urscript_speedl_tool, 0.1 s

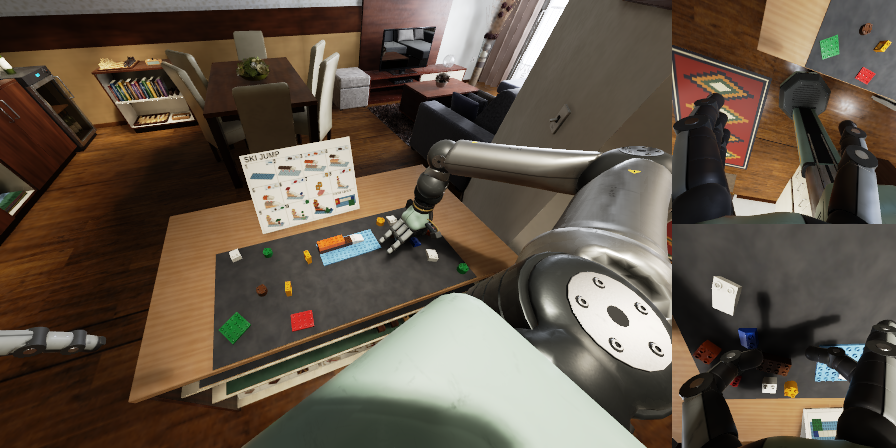R 250 600 475, -2 100 0, -92 -2 -40, 44, tips 0 -32 129, 23 99 133, 0 30 131, -23 100 132. L -372 306 36, 1 100 0, 84 -1 54, 126, tips 0 76 145, 23 -74 147, 0 -74 147, -23 -74 147. Base. Head -33 48. Camera 691, 0 74 67, 100 0 0

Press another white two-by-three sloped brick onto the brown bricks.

speedl(in_tool([0.076, -0.207, 0.055, -0.02, 0.01, 1.35]), a=5) # right
rq_move(165) # right
set_thumb([0.000, 0.000, 0.000]) # right
set_index([0.000, -0.012, 0.013]) # right
set_middle([0.000, 0.000, 0.000]) # right
set_ring([0.000, 0.014, -0.012]) # right
speedl(in_tool([0.000, 0.000, 0.000, 0.00, 0.00, 0.00]), a=5) # left
rq_move(0) # left
set_thumb([0.000, 0.000, 0.000]) # left
set_index([0.000, 0.000, 0.000]) # left
set_middle([0.000, 0.000, 0.000]) # left
set_ring([0.000, 0.000, 0.000]) # left
set_base([0.000, 0.000, 0.00])
set_head([0.00, 0.00])
